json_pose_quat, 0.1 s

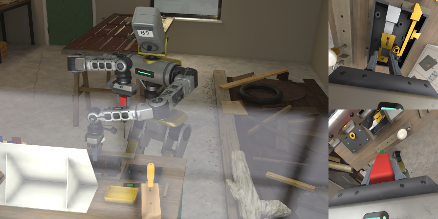R 328 39 271, 0 0 -100, 6 -100 0, 42. L 491 1 66, 0 0 -100, 91 42 0, 29. Base. Camera 1733 1149 1027, -78 -49 -39, -55 84 3
{"right": {"position": [0.328, 0.039, 0.271], "rotation": [0.000, 1.000, 0.031, -0.001], "gripper": 0.042}, "left": {"position": [0.491, 0.001, 0.066], "rotation": [0.000, 0.537, 0.844, 0.001], "gripper": 0.029}, "base": [0.000, 0.000, 0.000]}

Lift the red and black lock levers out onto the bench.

{"right": {"position": [0.328, 0.040, 0.272], "gripper": 0.032}, "left": {"position": [0.489, 0.042, 0.073], "rotation": [0.000, 0.521, 0.853, 0.001], "gripper": 0.000}}
